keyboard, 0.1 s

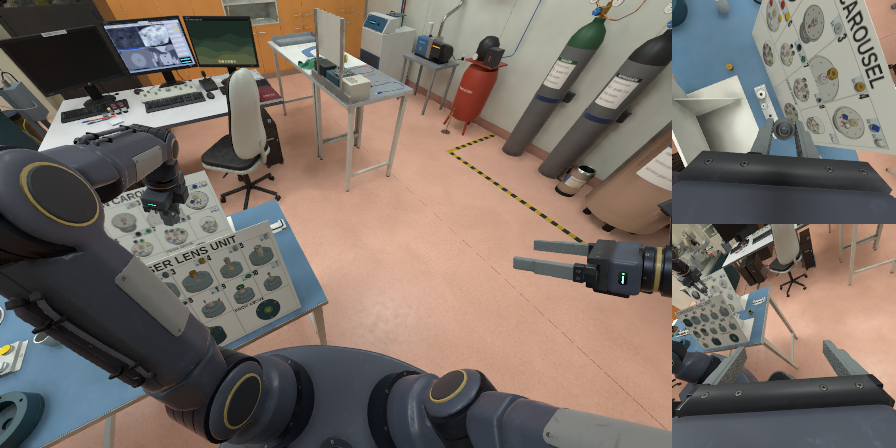R 361 363 228, -60 58 55, 79 32 52, 110. L -438 465 411, -34 94 -1, -2 0 100, 29. Base. Camera 727, 0 77 64, 100 0 0

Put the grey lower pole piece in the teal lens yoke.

L> a19 f11 s9 q1 x29
